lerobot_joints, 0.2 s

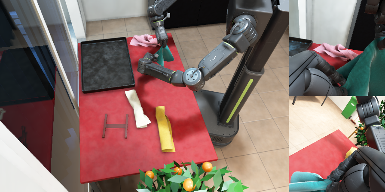R joints 80 9 -89 74 119 -69 -64, 449 105 217, -8 3 -100, -53 85 7, 0, tips 12 29 106, 20 40 105, 7 43 107, -9 36 47, -18 35 43. L joints 46 44 -61 74 123 -64 -25, 488 141 129, -55 -53 -64, -70 72 0, 0, tips 13 -29 105, 20 -41 105, 4 -39 106, -8 -36 47, -18 -35 43. Torso joints 759. Base. Camera 330 1171 1161, 13 -58 -81, -97 -23 1
{"right_j1.pos": 80.5, "right_j2.pos": 8.6, "right_j3.pos": -89.2, "right_j4.pos": 73.5, "right_j5.pos": 118.8, "right_j6.pos": -68.7, "right_j7.pos": -64.3, "right_grip.pos": 0, "right_thumb_x.pos": 11.9, "right_thumb_y.pos": 29.0, "right_thumb_z.pos": 106.0, "right_index_x.pos": 20.0, "right_index_y.pos": 40.4, "right_index_z.pos": 105.0, "right_middle_x.pos": 7.5, "right_middle_y.pos": 42.7, "right_middle_z.pos": 107.2, "right_ring_x.pos": -8.9, "right_ring_y.pos": 36.0, "right_ring_z.pos": 46.9, "right_little_x.pos": -18.3, "right_little_y.pos": 35.2, "right_little_z.pos": 42.6, "left_j1.pos": 46.4, "left_j2.pos": 43.9, "left_j3.pos": -60.6, "left_j4.pos": 74.1, "left_j5.pos": 123.0, "left_j6.pos": -64.1, "left_j7.pos": -24.7, "left_grip.pos": 0, "left_thumb_x.pos": 12.7, "left_thumb_y.pos": -29.1, "left_thumb_z.pos": 105.4, "left_index_x.pos": 20.3, "left_index_y.pos": -41.0, "left_index_z.pos": 105.2, "left_middle_x.pos": 3.6, "left_middle_y.pos": -39.5, "left_middle_z.pos": 105.8, "left_ring_x.pos": -8.2, "left_ring_y.pos": -35.8, "left_ring_z.pos": 47.1, "left_little_x.pos": -18.3, "left_little_y.pos": -34.7, "left_little_z.pos": 42.9, "t1.pos": 758.8, "forward.pos": 0.0, "left.pos": 0.0, "turn_left.pos": 0.0}

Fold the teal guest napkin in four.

{"right_j1.pos": 80.5, "right_j2.pos": 8.6, "right_j3.pos": -89.1, "right_j4.pos": 73.5, "right_j5.pos": 118.8, "right_j6.pos": -68.7, "right_j7.pos": -64.3, "right_grip.pos": 0, "right_thumb_x.pos": 13.7, "right_thumb_y.pos": 47.2, "right_thumb_z.pos": 99.9, "right_index_x.pos": 18.7, "right_index_y.pos": 36.6, "right_index_z.pos": 103.0, "right_middle_x.pos": 4.8, "right_middle_y.pos": 33.7, "right_middle_z.pos": 102.6, "right_ring_x.pos": -8.6, "right_ring_y.pos": 35.8, "right_ring_z.pos": 47.1, "right_little_x.pos": -17.7, "right_little_y.pos": 34.5, "right_little_z.pos": 43.3, "left_j1.pos": 46.4, "left_j2.pos": 43.9, "left_j3.pos": -60.6, "left_j4.pos": 74.1, "left_j5.pos": 123.0, "left_j6.pos": -64.1, "left_j7.pos": -24.7, "left_grip.pos": 0, "left_thumb_x.pos": 14.1, "left_thumb_y.pos": -44.0, "left_thumb_z.pos": 100.6, "left_index_x.pos": 18.6, "left_index_y.pos": -36.0, "left_index_z.pos": 103.6, "left_middle_x.pos": 4.1, "left_middle_y.pos": -32.8, "left_middle_z.pos": 102.0, "left_ring_x.pos": -8.3, "left_ring_y.pos": -35.7, "left_ring_z.pos": 47.1, "left_little_x.pos": -17.7, "left_little_y.pos": -33.9, "left_little_z.pos": 43.6, "t1.pos": 758.8, "forward.pos": 0.0, "left.pos": 0.0, "turn_left.pos": 0.0}
